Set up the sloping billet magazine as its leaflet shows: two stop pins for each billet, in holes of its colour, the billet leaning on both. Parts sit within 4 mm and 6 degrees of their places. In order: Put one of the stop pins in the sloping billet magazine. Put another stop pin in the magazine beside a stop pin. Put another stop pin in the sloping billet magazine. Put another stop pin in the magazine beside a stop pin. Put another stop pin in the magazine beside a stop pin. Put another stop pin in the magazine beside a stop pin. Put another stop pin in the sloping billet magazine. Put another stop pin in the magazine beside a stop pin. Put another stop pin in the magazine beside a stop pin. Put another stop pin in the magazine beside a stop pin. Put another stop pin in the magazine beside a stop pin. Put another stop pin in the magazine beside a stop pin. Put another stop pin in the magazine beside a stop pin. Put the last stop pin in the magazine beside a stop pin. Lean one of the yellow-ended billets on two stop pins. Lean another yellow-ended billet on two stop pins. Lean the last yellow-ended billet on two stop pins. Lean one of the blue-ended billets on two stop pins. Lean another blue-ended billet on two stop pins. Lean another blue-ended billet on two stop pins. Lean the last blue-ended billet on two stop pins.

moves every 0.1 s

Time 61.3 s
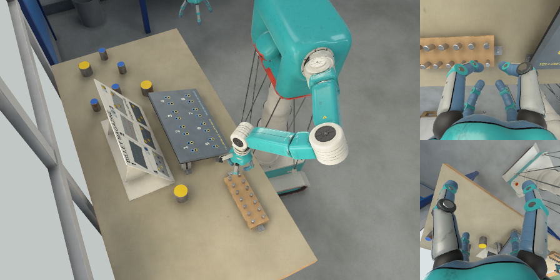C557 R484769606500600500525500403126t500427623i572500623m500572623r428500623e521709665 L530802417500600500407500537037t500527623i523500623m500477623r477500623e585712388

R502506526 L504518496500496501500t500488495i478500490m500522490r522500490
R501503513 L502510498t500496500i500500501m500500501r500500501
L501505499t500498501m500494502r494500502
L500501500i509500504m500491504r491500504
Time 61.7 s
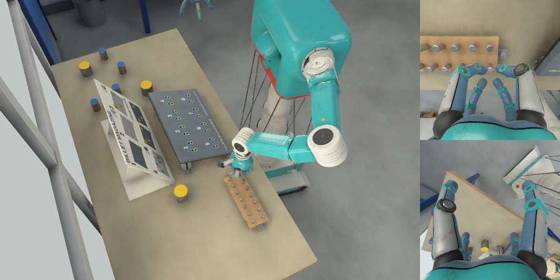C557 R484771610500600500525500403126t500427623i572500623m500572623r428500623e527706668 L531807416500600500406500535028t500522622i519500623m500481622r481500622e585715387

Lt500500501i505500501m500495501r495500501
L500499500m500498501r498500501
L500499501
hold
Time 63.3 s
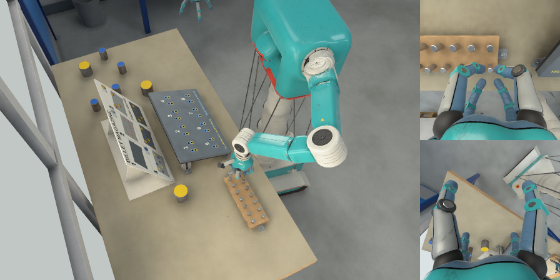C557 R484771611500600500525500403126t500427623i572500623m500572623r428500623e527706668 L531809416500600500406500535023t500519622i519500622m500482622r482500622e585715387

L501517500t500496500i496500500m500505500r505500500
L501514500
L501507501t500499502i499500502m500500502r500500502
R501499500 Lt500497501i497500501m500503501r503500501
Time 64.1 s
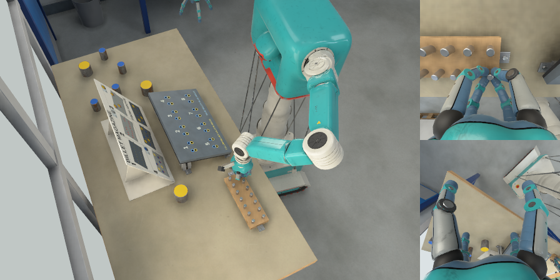C557 R484771610500600500525500403126t500427623i572500623m500572623r428500623e526706668 L531814416499600500406499535009t500511624i512500624m500489624r489500624e583719387

L500498500t500493495i489500493m500511493r511500493
L500491500t500487491i481500487m500520486r520500486
L500483501t500484490i477500484m500523484r524500484
L500483502i478500485r522500485
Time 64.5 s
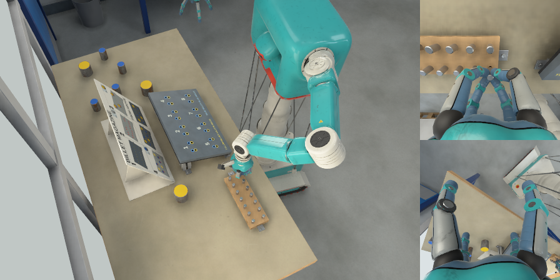C557 R484771610500600500525500403126t500427623i572500623m500572623r428500623e526706668 L531810417499600500406499535006t500511622i510500622m500491622r491500622e584717387

L497485506m500521486
L490484515e490495502
L484483525500499501500e479497505
L477484534499500503500
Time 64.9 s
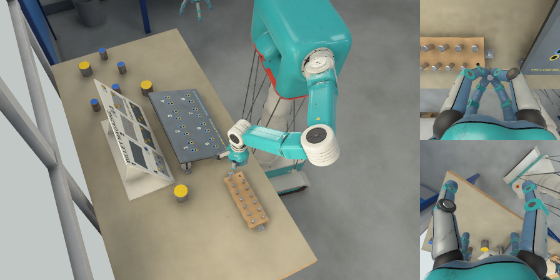C557 R484771610500600500525500403126t500427623i572500623m500572623r428500623e526706668 L526803425498600500406498534006t500511622i510500622m500491622r491500622e580715388

L473487540498500503500
L470489542498500504500
L468490543498500505500
L468492542498500505500
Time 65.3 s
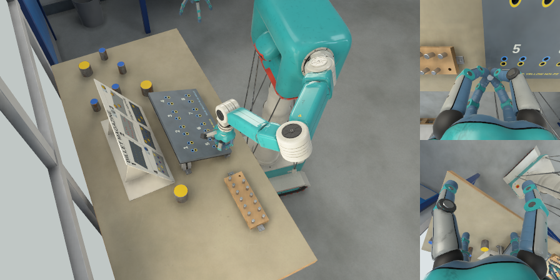C557 R484771610500600500525500403126t500427623i572500623m500572623r428500623e527706668 L511799443492600497407494535006t500511622i510500622m500491622r491500622e563718393

L469492542498500505500e458504523
L469492542498500505500e458503528
L468493542498500505500e460504530
L468493542498500505500
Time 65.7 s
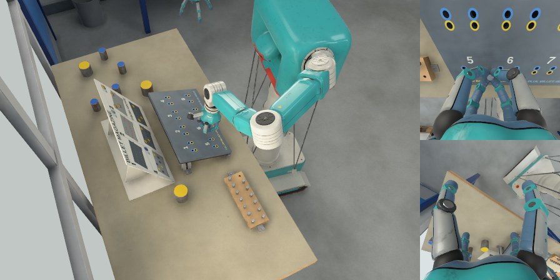C557 R484771610500600500525500403126t500427623i572500623m500572623r428500623e526706668 L497797461485599493407489535006t500511622i510500622m500491622r491500622e544720405

L468492541498500506500
L469492541498500506500
L469492541498500505500
L468492542498500505500
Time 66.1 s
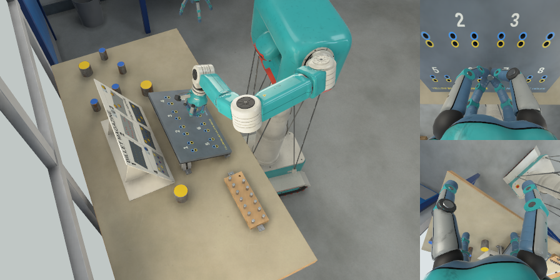C557 R484771610500600500525500403126t500427623i572500623m500572623r428500623e526706668 L482794479478597490408483536006t500511622i510500622m500491622r491500622e530722422

L469491542498500505500
L469491541498500505500
L470491541499500505500
L473493537499500504500t500484490i478501485r521501486
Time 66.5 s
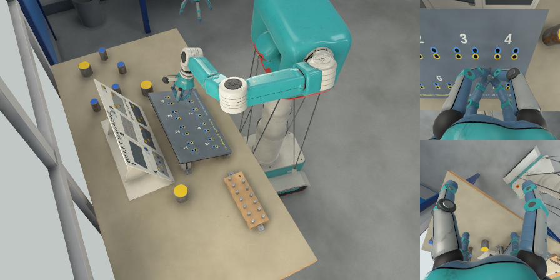C557 R484771610500600500525500403126t500427623i572500623m500572623r428500623e526706668 L468791497471595487409478536006t500511622i510500622m500491622r491500622e520723441

L477495532499500503500
L483497522
L490500513500500502500
L495502506i478501485r521501486
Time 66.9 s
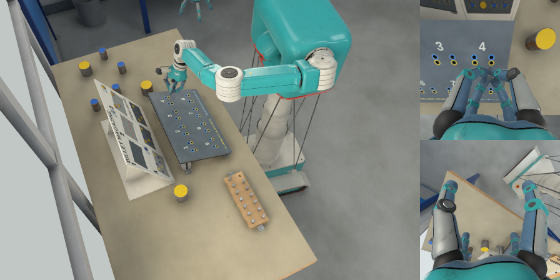C557 R484771610500600500525500403126t500427623i572500623m500572623r428500623e526706668 L460790505469594486410476536006t500511622i510500622m500491622r491500622e517724454

L497501502i478501485r521501486
L499500501i478501485r521501486
L500500501i478501485m501520487r521501486
Li478501485m501520487r521501486
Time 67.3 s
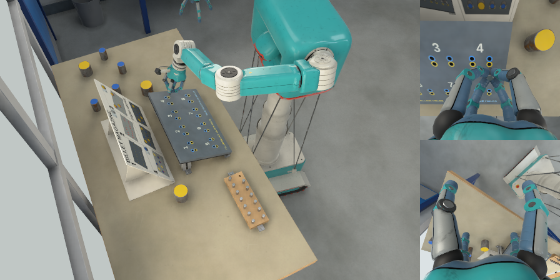C557 R484771610500600500525500403126t500427623i572500623m500572623r428500623e526706668 L460791506469594486410475536006t500511622i510500622m500491622r491500622e517725455

L501499500i478501485m501520487r521501486
Li477501484r521502486
Li477502484r521502486
Li478502485m501520487r521502486
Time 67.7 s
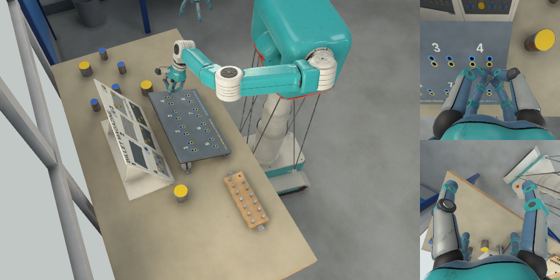C557 R484771610500600500525500403126t500427623i572500623m500572623r428500623e526706668 L460791506469594486410475536006t500511622i510500622m500491622r491500622e517725455

Li478502485m501520487r521502486
Li478502485m501520487r521502486
L500500499i477502485m501520487r521502486
L499502498499501500500i477502485m501520487r521502486
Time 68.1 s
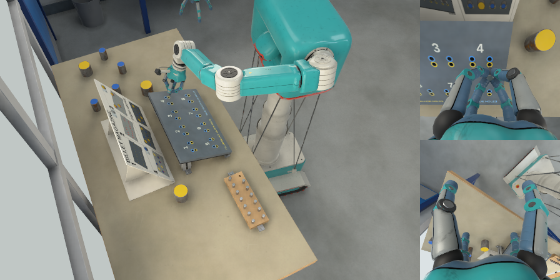C557 R484771610500600500525500403126t500427623i572500623m500572623r428500623e526706668 L459792505469594486410475536006t500511622i510500622m500491622r491500622e517725455

L499502498i477502485m501520487r521502486
Li477502485m501520487r521502486
L500499500i477502485m501520487r521502486
L500499500i477502485m501520487r521502486
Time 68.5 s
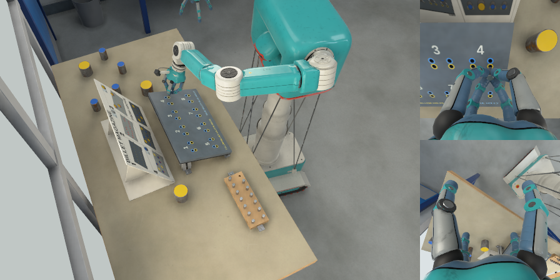C557 R484771610500600500525500403126t500427623i572500623m500572623r428500623e526706668 L459792505469594486410476537006t500511622i510500622m500491622r491500622e517725455

Li477502484m501520487r521502486
L501499500i477502484m501520487r521502486
Li477502484m501520487r521502486
Li477502484m501520487r521502486
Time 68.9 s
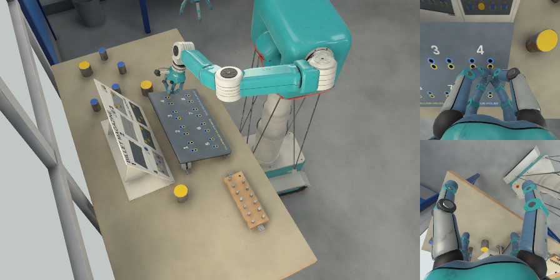C557 R484771610500600500525500403126t500427623i572500623m500572623r428500623e526706668 L459793505469594486410476537006t500511622i510500622m500491622r491500622e517726455

Li477502484m501520487r521502486
Li477502484m501520487r521502486
Li477502484m501520487r521502486
L501499500i477502484m501520487r521502486
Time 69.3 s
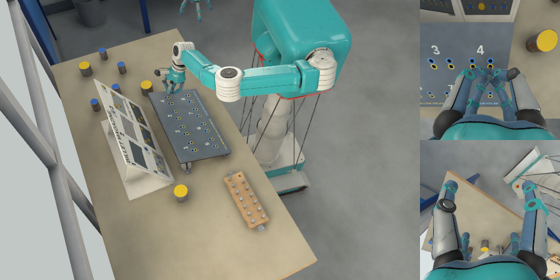C557 R484771610500600500525500403126t500427623i572500623m500572623r428500623e526706668 L459793505469594486410476537006t500511622i510500622m500491622r491500622e517726455

L500501500i477502484m501520487r521502486
L500503500i477502484m501520487r521502486
L499504500i477502484m501520487r521502486
L499504499i477502484m501520487r521502486
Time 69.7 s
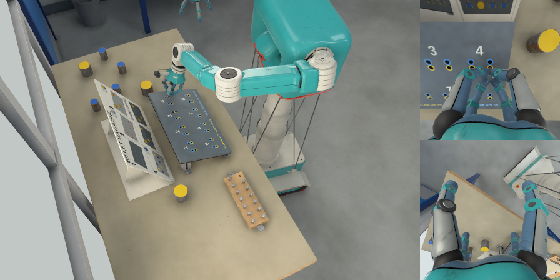C557 R484771610500600500525500403126t500427623i572500623m500572623r428500623e526706668 L458794505469594486410476537006t500511622i510500622m500491622r491500622e517727456

L499504499i477502484m501520487r521503486
Li477503484m501520487r521503486
L500500500i477503484m501520487r521503486
Li477503484m501520487r521503486
L501499500i477503484m501520487r521503486
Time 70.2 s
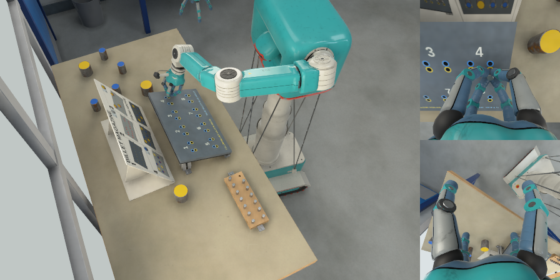C557 R484771610500600500525500403126t500427623i572500623m500572623r428500623e526706668 L458796504469594486410476537006t500511622i510500622m500491622r491500622e517727456

L501499500i477503484m501520487r521503486
L500501500i477503484m501520487r521503486
L499503499i477503484m501520487r521503486
L499503499i477503484m501520487r521503486
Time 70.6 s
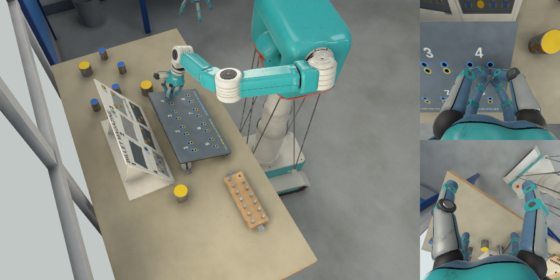C557 R484771610500600500525500403126t500427623i572500623m500572623r428500623e526706668 L458797504469594486410476537006t500511622i510500622m500491622r491500622e517728456

L500501500t500488493i482502489m501515491r516502491
Lt500496498i494501497m500505497r506501497
Lt500501500i501500500m500499500r499500500
Lt500502500i502500500m500498500r498500500
Lt500503500i503500500m500497500r497500500
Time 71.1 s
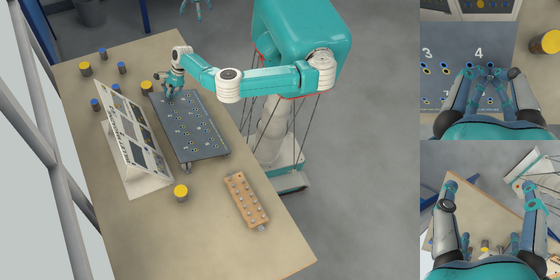C557 R484771610500600500525500403126t500427623i572500623m500572623r428500623e526706668 L458797504469594486410476537010t500513623i512500623m500489623r489500623e517728456

Lt500504500i504500500m500496500r496500500
hold
Lm500496500r496500500
L502494501t500501500i502500500
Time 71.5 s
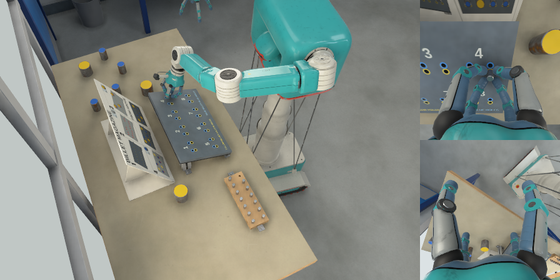C557 R484771610500600500525500403126t500427623i572500623m500572623r428500623e526706668 L457797504469594486410476537018t500516623i516500623m500485622r485500623e517729456

L504488502t500501500
L507486499m500498500r498500500
L510488493m500499501
L515492483501500499500m500499501
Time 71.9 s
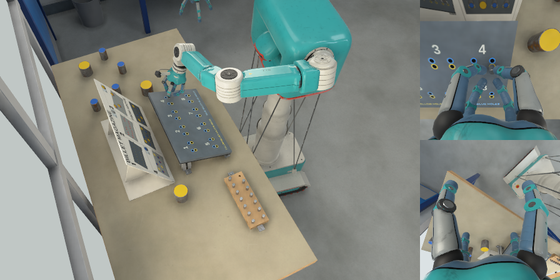C557 R484771611500600500525500403126t500427623i572500623m500572623r428500623e526706668 L460793503469594486410476537021t500517623i517500623m500483623r483500623e518725453

L521497471501500498500
L527501462501500497500e512493455
L530503456502500497500i501500501e516493451
L531504454502500496500
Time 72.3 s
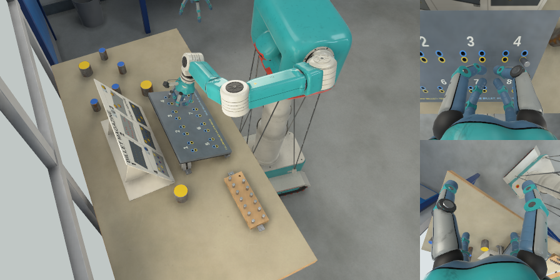C557 R484771610500600500525500403126t500427623i572500623m500572623r428500623e526706668 L471793488472595488410478537021t500517623i517500623m500482623r482500623e523722435

L531505454502500495500
L530503455502500495500
L531503454502500494500
L531504454502500494500
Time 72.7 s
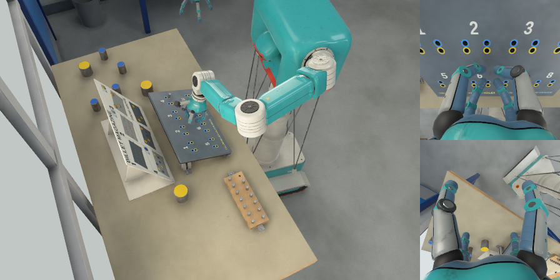C557 R484771610500600500525500403126t500427623i572500623m500572623r428500623e526706668 L485795468479597492408483536021t500517623i518500624m500482623r482500623e535721415

L530504454503500494500
L530504453503499494500
Re500500500 L530504453502500494500e538492471
L531504453502500494500
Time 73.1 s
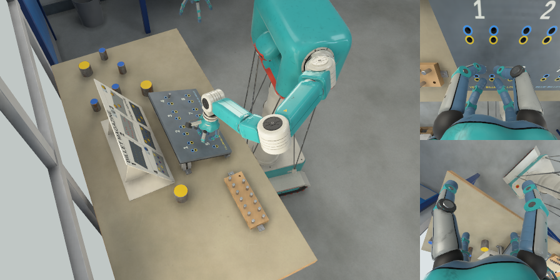C557 R484771610500600500525500403126t500427623i572500623m500572623r428500623e526706668 L499798447488599496407490535021t500517623i518500624m500482623r482500623e552719400

L530504454502500494500
L529506454502500494500
L528508453502500495500
L527510456501500496500
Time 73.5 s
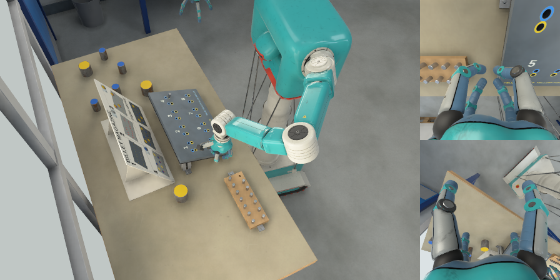C557 R484771610500600500525500403126t500427623i572500623m500572623r428500623e526706668 L512801427495600499406496535021t500517623i518500624m500482623r482500623e569717391

L525512459501500496500
L518512468501500497500
L511511480
L506509490500500499500
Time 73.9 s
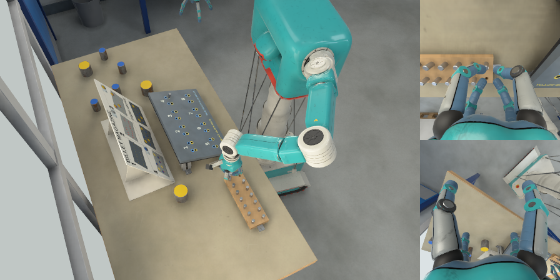C557 R484771610500600500525500403126t500427623i572500623m500572623r428500623e526706668 L520807413499600501406499535021t500517623i518500624m500482623r482500623e579717388

L503506496
L501502499
L501500499
Le498496501
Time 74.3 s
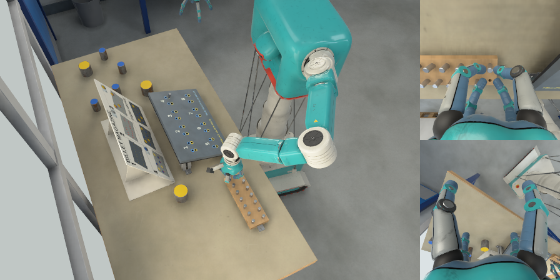C557 R484771610500600500525500403126t500427623i572500623m500572623r428500623e526706668 L521809412500600501406500535021t500517623i518500624m500482623r482500623e579718388

hold
hold
hold
L500505500
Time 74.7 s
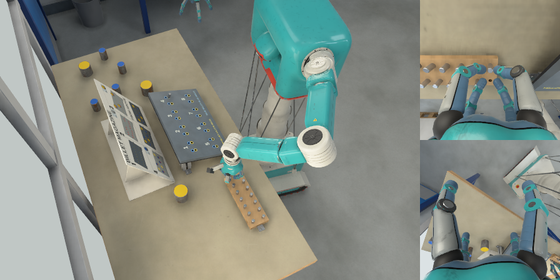C557 R484771610500600500525500403126t500427623i572500623m500572623r428500623e527706668 L521809412500600500406500535021t500517623i518500624m500482623r482500623e578717388

L500511501500500501500t500497501i495500500m500505500r503500501
L500512501t500496501i494500500r504500501
L500510500t500495500i494500499m500506499r505500500
L501505500t500494499i493500499m500506499r506500499
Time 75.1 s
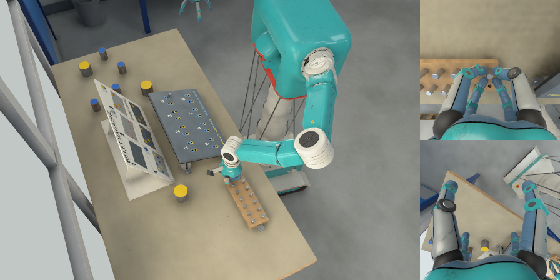C557 R484771610500600500525500403126t500427623i572500623m500572623r428500623e527706668 L521814412499600500406499535013t500513623i513500624m500487623r485500624e577720388

L501501500t500494500i494500500m500505500r506500500
Lt500499500i495500500m500501500r505500500
Lt500497498i494500497m500506497r505500497
L501498500t500490493i485500490m500515490r514500490
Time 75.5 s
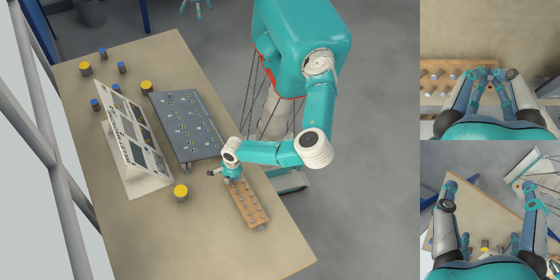C557 R484771611500600500525500403126t500427623i572500623m500572623r428500623e527706668 L521814412499600500406499535009t500511624i510500624m500489624r488500624e577720388

L500491500t500484490i478500484m500523485r522500485
L500483501t500484490i477500483m500523484r523500484
L500481502i478500485m500522485
L498483505
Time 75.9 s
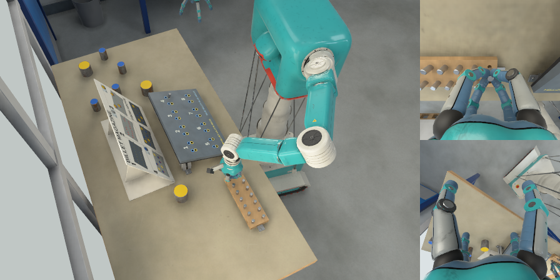C557 R484771610500600500525500403126t500427623i572500623m500572623r428500623e527706668 L521809412499600500406499535006t500509622i509500622m500490622r489500622e578717388

L493481514500500501500i479500485
L487478524499500502500
L481479535498500502500
L476482542498500503500
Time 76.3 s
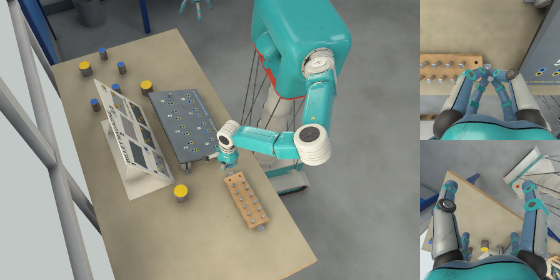C557 R484771610500600500525500403126t500427623i572500623m500572623r428500623e527706668 L515801422497600499406498535006t500509622i509500622m500490622r489500622e573716390

L474485545498500504500
L473488544498500505500e462502517
L472491544498500505500e459502521
L471492545497500505500
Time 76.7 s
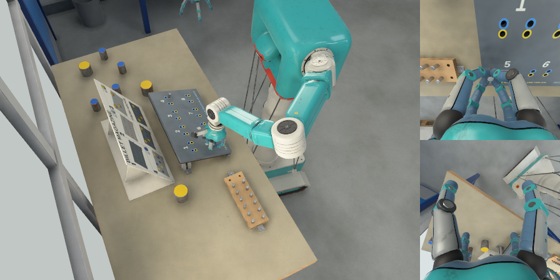C557 R484771610500600500525500403126t500427623i572500623m500572623r428500623e526706668 L503796441491599496407493535006t500509622i509500622m500490622r489500622e556717397

L471493545497500506500
L472494544498500506500
L472493544498500506500
L471493544497500506500
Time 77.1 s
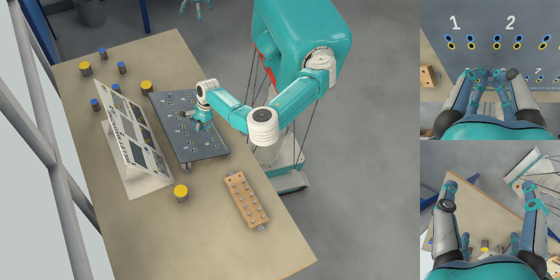C557 R484771610500600500525500403126t500427623i572500623m500572623r428500623e526705668 L489793461483598492408487536006t500509622i509500622m500490622r489500622e540719410

L471493545498500506500e468501538
L471493545498500506500e471500542
L472494545498500506500e475501542
L472494543498501506500
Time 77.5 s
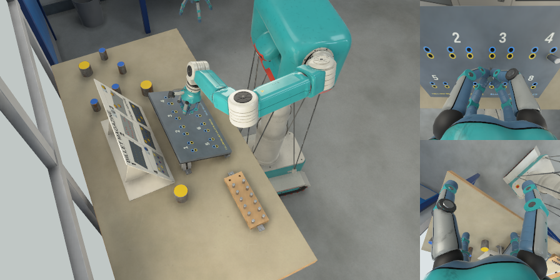C557 R484771610500600500525500403126t500427623i572500623m500572623r428500623e527706668 L475791480474596488409480536006t500509622i509500622m500490622r489500622e526720428

L474496539498501505500
L478498534499500504500
L484501523
L490503513
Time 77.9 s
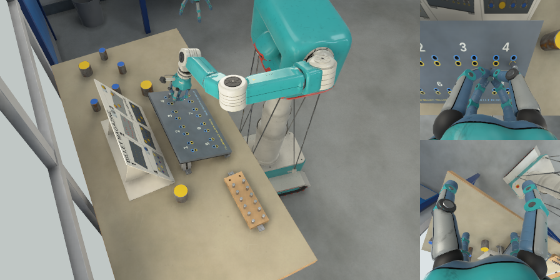C557 R484771611500600500525500403126t500427623i572500623m500572623r428500623e526706668 L465791495469594486410476537006t500509622i509500622m500490622r489500622e520722443

L495503506500500501500t500486491m499522485
L498502502m499522485
L499500501m499522485
L500500501m499522485
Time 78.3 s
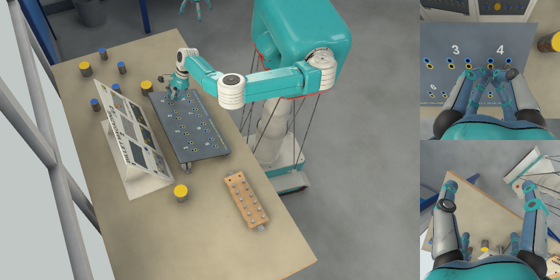C557 R484771610500600500525500403126t500427623i572500623m500572623r428500623e526706668 L463792496469594486410476537006t500509622i509500622m500490622r489500622e519723446

Lm498522485
Lm498522485
Lm498522485
Lm498522485
Lm498522485
Lm498522485
Lm498522485r523499484
L500499499m498522485r523499484
L499500499i479499485m498522485r523499484
